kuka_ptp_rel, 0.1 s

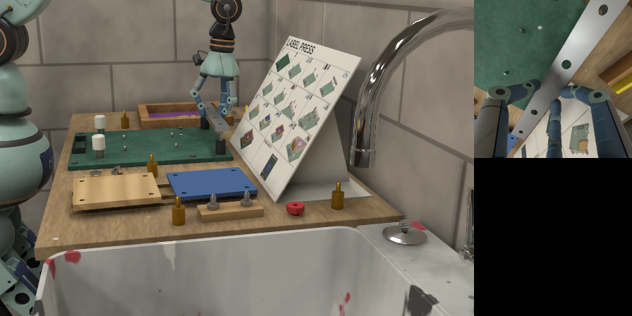R joints 8 28 97 0 53 -8, 472 -69 84, -10 0 -99, 99 1 -10, 28, tips 0 -30 146, 12 13 142, -13 13 143. Torso joints 268. Base. Camera 239 -1384 391, 20 93 -30, 98 -21 1

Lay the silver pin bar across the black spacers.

PTP_REL {A1 0.01, A2 0.24, A3 -0.08, A4 0.00, A5 -0.14, A6 -0.01}
GRIP(13.2)
